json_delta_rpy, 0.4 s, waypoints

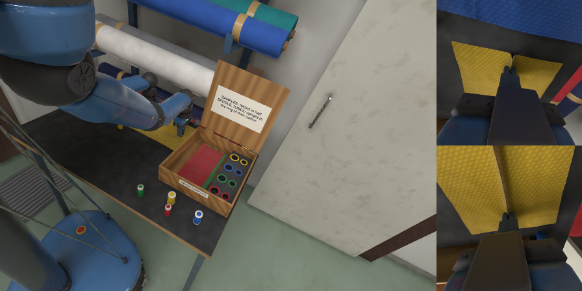R 615 -12 19, 0 0 -100, 97 23 0, 2. L 571 182 19, 0 0 -100, 97 23 0, 2. Base. Camera -22 -564 753, 67 33 -67, 61 -76 22

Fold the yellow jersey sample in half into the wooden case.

{"right": {"position": {"x": -0.9, "y": -1.1, "z": 43.2}, "rotation": {"roll": 0.8, "pitch": -2.6, "yaw": -0.1}, "grip": 0.00}, "left": {"position": {"x": -1.3, "y": -0.2, "z": 43.5}, "rotation": {"roll": 0.4, "pitch": -2.1, "yaw": 0.0}, "grip": 0.00}, "base": {"forward": 0.0, "left": 0.1, "turn_left": 0.0}}
